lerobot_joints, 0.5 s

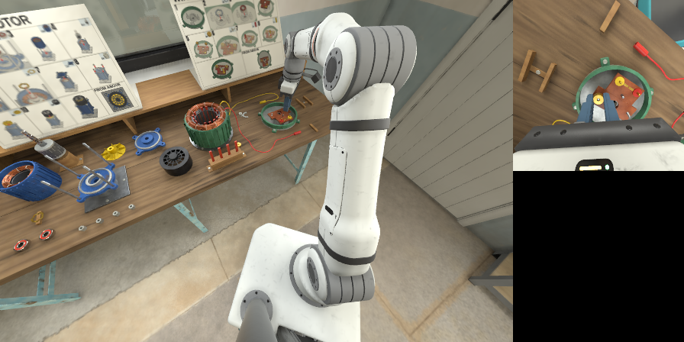R joints -22 34 79 0 68 118, 624 227 849, -1 0 -100, -99 11 1, 18. Torso joints 298. Camera -10 170 1316, 51 16 -84, 29 -96 0
{"j1.pos": -21.9, "j2.pos": 33.7, "j3.pos": 79.0, "j4.pos": 0.0, "j5.pos": 67.8, "j6.pos": 118.1, "grip.pos": 16, "t1.pos": 298.3}

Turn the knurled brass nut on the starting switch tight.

{"j1.pos": -22.0, "j2.pos": 33.7, "j3.pos": 79.0, "j4.pos": -0.4, "j5.pos": 67.7, "j6.pos": 166.9, "grip.pos": 30, "t1.pos": 298.3}
